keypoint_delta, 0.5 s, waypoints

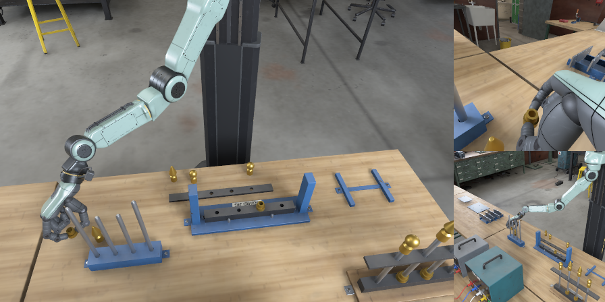R -451 845 469, 27 88 -38, -82 0 -58, 10, tips 23 35 128, 24 76 130, 8 54 76, -13 52 67. Camera 881, 1 72 70, 100 -1 0

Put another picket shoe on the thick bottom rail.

R597394522498499501517499511t501506498i501493497m500500500r500500500
